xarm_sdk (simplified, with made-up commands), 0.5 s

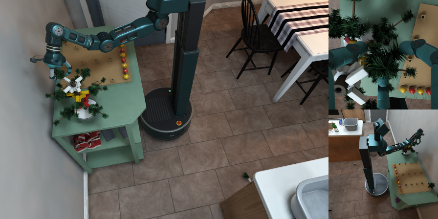R 664 242 1152, 16 -2 -99, -38 -93 -4, 52, tips 0 -34 152, 30 17 152, -30 17 152. Base. Camera 302 1114 2048, -13 -52 -85, -98 21 2
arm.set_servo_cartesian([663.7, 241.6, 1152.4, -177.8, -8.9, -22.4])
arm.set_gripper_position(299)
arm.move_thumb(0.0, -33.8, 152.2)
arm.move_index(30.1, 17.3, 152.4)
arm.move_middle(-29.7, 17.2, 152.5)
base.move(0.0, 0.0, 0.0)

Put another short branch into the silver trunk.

arm.set_servo_cartesian([664.0, 240.6, 1142.4, -177.5, -8.2, -22.5])
arm.set_gripper_position(218)
arm.move_thumb(0.0, -30.8, 151.2)
arm.move_index(25.1, 14.4, 151.4)
arm.move_middle(-24.7, 15.1, 151.4)
base.move(-0.1, 0.0, 0.0)
